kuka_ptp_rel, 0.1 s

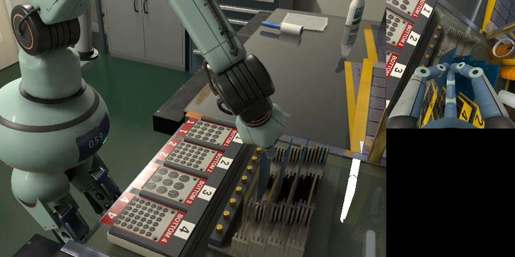R joints 19 36 91 47 60 -43, 541 -35 963, 15 58 -80, 99 -12 9, 0, tips 0 -10 146, 7 3 146, -5 4 147. Torso joints 284. Base. Camera 613 -677 1428, -29 77 -57, 93 36 1

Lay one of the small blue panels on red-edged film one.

PTP_REL {A1 -1.03, A2 -0.51, A3 -2.04, A4 -3.73, A5 2.99, A6 2.85}
GRIP(29.3)
SET_thumb({thumb_x 0.0, thumb_y 5.9, thumb_z -5.0})
SET_index({index_x -6.1, index_y -3.7, index_z -8.0})
SET_middle({middle_x 6.1, middle_y -3.3, middle_z -8.1})
